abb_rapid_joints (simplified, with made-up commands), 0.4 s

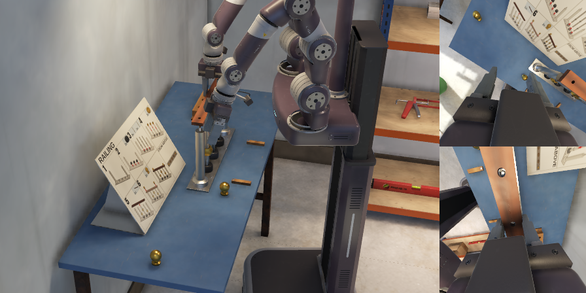R joints -17 6 26 113 1 34 -59, 362 -91 278, 0 1 -100, 97 -25 0, 40. L joints 11 -4 19 130 0 16 -1, 371 250 317, 31 6 -95, 18 -98 0, 66. Torso joints 789. Base. Camera 374 2028 1415, -2 -84 -54, -100 1 1
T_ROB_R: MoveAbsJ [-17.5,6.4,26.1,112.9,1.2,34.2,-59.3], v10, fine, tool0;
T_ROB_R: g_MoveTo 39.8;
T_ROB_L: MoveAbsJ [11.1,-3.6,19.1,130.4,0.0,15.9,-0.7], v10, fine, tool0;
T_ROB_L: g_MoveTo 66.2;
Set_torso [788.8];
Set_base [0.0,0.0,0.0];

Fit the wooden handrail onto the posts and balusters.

T_ROB_R: MoveAbsJ [-17.4,6.9,26.9,113.1,1.2,32.8,-59.3], v20, fine, tool0;
T_ROB_R: g_MoveTo 29.4;
